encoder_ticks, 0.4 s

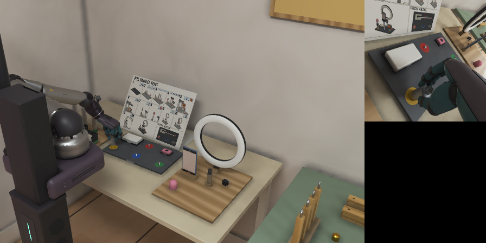R joints -87 82 -65 101 47 45 72, 460 195 810, 0 1 -100, 50 -87 0, 16, tips 11 31 124, 23 60 125, 6 63 125, -10 41 57, -21 41 51. Torso joints 704. Base. Camera -679 -1016 1781, 72 50 -47, 58 -81 2
1061,2979,1303,3198,2587,2560,2864,16,11,31,124,23,60,125,6,63,125,-10,41,57,-21,41,51,704,0,0,2048

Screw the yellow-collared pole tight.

1150,3032,1257,3038,2573,2878,3197,0,20,61,112,21,47,120,5,48,118,-10,44,55,-21,42,50,703,0,0,2048
